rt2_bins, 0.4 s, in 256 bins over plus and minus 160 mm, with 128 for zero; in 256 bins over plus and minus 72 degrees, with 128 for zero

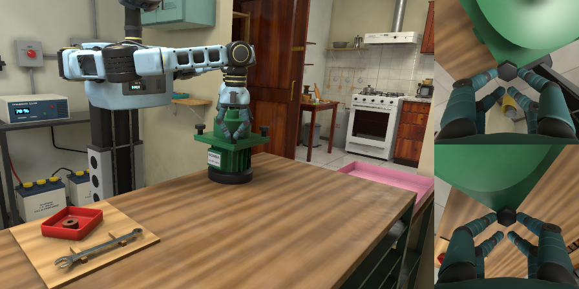R 544 -8 1061, 0 0 -100, 86 51 0, 28, tips 19 -22 131, 19 22 131, -19 9 131, -19 -13 131. L 381 180 1061, 0 0 -100, -54 -84 0, 28, tips 19 23 131, 19 -21 131, -19 -10 131, -19 9 131. Base. Camera 1072 -701 1253, -63 74 -25, 76 65 3

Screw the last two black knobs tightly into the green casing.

0 122 126 128 128 128 84 199 128 131 127 128 123 126 128 123 126 128 135 126 132 132 128 128 128 89 233 128 112 121 128 152 116 128 149 114 128 107 114 128 128 128
